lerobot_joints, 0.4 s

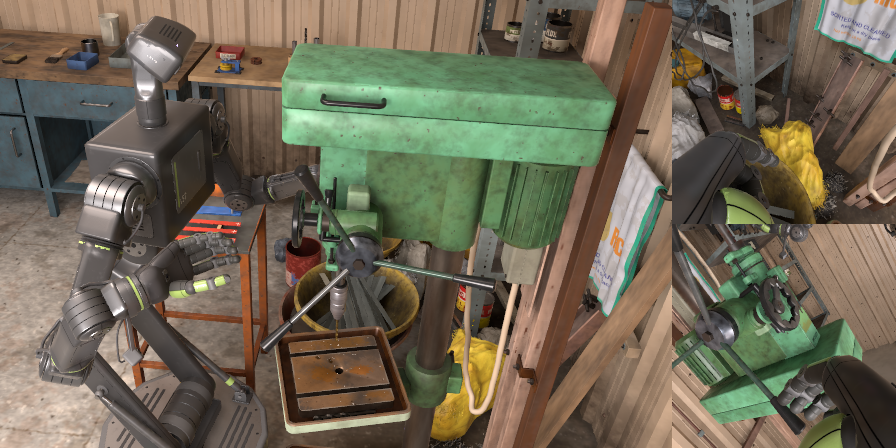R joints -5 42 61 117 -52 76 39, 353 -406 1237, 94 19 27, -16 98 -12, 60, tips 15 9 124, 21 84 125, 4 84 125, -12 85 122, -27 87 109. L joints 4 24 10 108 18 -75 77, 499 362 853, 44 -46 -77, -45 -85 26, 72, tips 15 12 123, 15 -106 124, 7 -44 74, -10 -40 66, -22 -39 59. Torso joints 447. Base. Camera 689 -1181 1864, -17 82 -54, 97 23 4
{"right_j1.pos": -4.8, "right_j2.pos": 41.9, "right_j3.pos": 61.2, "right_j4.pos": 117.0, "right_j5.pos": -51.8, "right_j6.pos": 76.1, "right_j7.pos": 39.4, "right_grip.pos": 62, "right_thumb_x.pos": 14.9, "right_thumb_y.pos": 9.5, "right_thumb_z.pos": 124.3, "right_index_x.pos": 20.7, "right_index_y.pos": 83.7, "right_index_z.pos": 125.1, "right_middle_x.pos": 4.1, "right_middle_y.pos": 84.5, "right_middle_z.pos": 125.5, "right_ring_x.pos": -12.2, "right_ring_y.pos": 84.7, "right_ring_z.pos": 121.9, "right_little_x.pos": -27.4, "right_little_y.pos": 86.6, "right_little_z.pos": 109.2, "left_j1.pos": 4.2, "left_j2.pos": 23.6, "left_j3.pos": 10.1, "left_j4.pos": 107.6, "left_j5.pos": 17.5, "left_j6.pos": -75.4, "left_j7.pos": 76.6, "left_grip.pos": 75, "left_thumb_x.pos": 15.1, "left_thumb_y.pos": 12.1, "left_thumb_z.pos": 122.7, "left_index_x.pos": 14.9, "left_index_y.pos": -105.6, "left_index_z.pos": 123.5, "left_middle_x.pos": 6.7, "left_middle_y.pos": -43.8, "left_middle_z.pos": 73.8, "left_ring_x.pos": -10.0, "left_ring_y.pos": -40.2, "left_ring_z.pos": 66.1, "left_little_x.pos": -21.5, "left_little_y.pos": -38.6, "left_little_z.pos": 59.4, "t1.pos": 446.6, "forward.pos": 0.0, "left.pos": 0.0, "turn_left.pos": 0.0}

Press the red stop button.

{"right_j1.pos": -4.8, "right_j2.pos": 41.9, "right_j3.pos": 61.1, "right_j4.pos": 116.9, "right_j5.pos": -51.8, "right_j6.pos": 76.1, "right_j7.pos": 39.4, "right_grip.pos": 62, "right_thumb_x.pos": 14.9, "right_thumb_y.pos": 9.9, "right_thumb_z.pos": 124.2, "right_index_x.pos": 20.9, "right_index_y.pos": 83.4, "right_index_z.pos": 125.0, "right_middle_x.pos": 3.9, "right_middle_y.pos": 83.8, "right_middle_z.pos": 125.2, "right_ring_x.pos": -12.2, "right_ring_y.pos": 84.1, "right_ring_z.pos": 121.8, "right_little_x.pos": -27.3, "right_little_y.pos": 86.6, "right_little_z.pos": 109.2, "left_j1.pos": 14.9, "left_j2.pos": 18.2, "left_j3.pos": 5.3, "left_j4.pos": 100.2, "left_j5.pos": 20.6, "left_j6.pos": -64.4, "left_j7.pos": 74.6, "left_grip.pos": 75, "left_thumb_x.pos": 15.4, "left_thumb_y.pos": 12.2, "left_thumb_z.pos": 123.3, "left_index_x.pos": 15.7, "left_index_y.pos": -104.8, "left_index_z.pos": 123.8, "left_middle_x.pos": 6.7, "left_middle_y.pos": -43.8, "left_middle_z.pos": 73.9, "left_ring_x.pos": -10.0, "left_ring_y.pos": -40.2, "left_ring_z.pos": 66.2, "left_little_x.pos": -21.2, "left_little_y.pos": -38.4, "left_little_z.pos": 59.4, "t1.pos": 446.6, "forward.pos": -0.2, "left.pos": -0.2, "turn_left.pos": 0.0}
